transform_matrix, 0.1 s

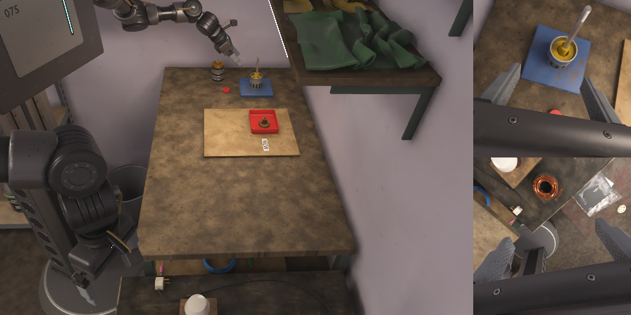R 538 -333 285, 0 0 -100, 0 -100 0, 110. L 295 789 148, 54 35 -76, 55 -84 0, 81. Base. Camera 880 -578 929, -28 68 -68, 91 42 4
right matrix: 1.000 0.001 -0.001 0.538 0.001 -1.000 0.001 -0.333 -0.001 -0.001 -1.000 0.285; gripper: 0.110
left matrix: 0.639 0.546 0.542 0.295 0.418 -0.838 0.352 0.789 0.646 0.001 -0.763 0.148; gripper: 0.081
base: 0.000 0.000 0.000

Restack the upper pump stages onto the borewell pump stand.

right matrix: 1.000 0.001 0.000 0.538 0.001 -1.000 0.000 -0.333 0.000 0.000 -1.000 0.285
left matrix: 0.558 0.637 0.531 0.237 0.468 -0.771 0.432 0.783 0.685 0.007 -0.729 0.151
